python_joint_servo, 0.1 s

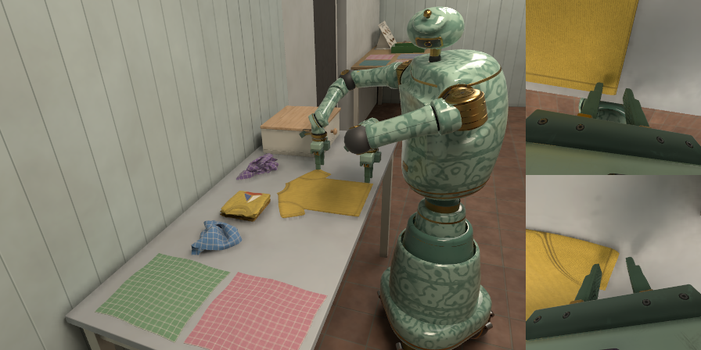R joints 87 53 -105 107 98 -81 106, 446 -261 812, 0 0 -100, -42 -91 0, 41. L joints 83 -8 -108 103 98 -94 117, 267 -95 813, 0 -1 -100, -45 -90 1, 34. Torso joints 302. Base. Camera 612 1351 1558, 5 -90 -43, -100 -1 -9
right.servo_j([1.517, 0.917, -1.835, 1.866, 1.718, -1.421, 1.854])
right.gripper.move(0.041)
left.servo_j([1.440, -0.139, -1.891, 1.802, 1.717, -1.633, 2.049])
left.gripper.move(0.034)
torso.move(0.302)
base.move(0.000, 0.000, 0.000)

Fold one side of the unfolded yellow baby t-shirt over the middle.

right.servo_j([1.489, 0.914, -1.832, 1.846, 1.694, -1.389, 1.832])
left.servo_j([1.423, -0.148, -1.908, 1.780, 1.702, -1.627, 2.033])
